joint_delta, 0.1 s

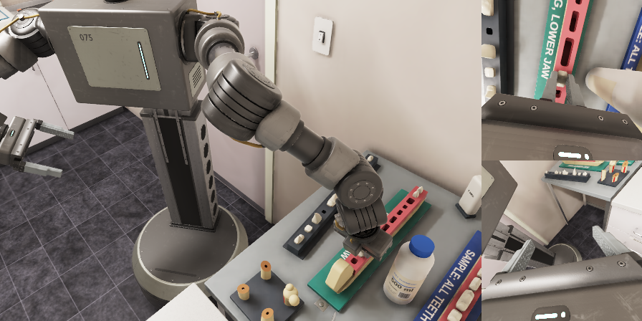R joints 62 41 -50 129 -65 23 -101, 353 -74 252, -31 79 -52, 95 28 -15, 110. L joints 101 17 126 89 34 23 123, 377 649 72, -27 20 -94, 58 81 1, 18. Torso joints 756. Base. Camera 874 498 764, -72 -18 -66, -20 98 -5

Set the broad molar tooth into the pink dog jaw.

R504495498496498499503500 L490507508490501497502483 T499 B500500500
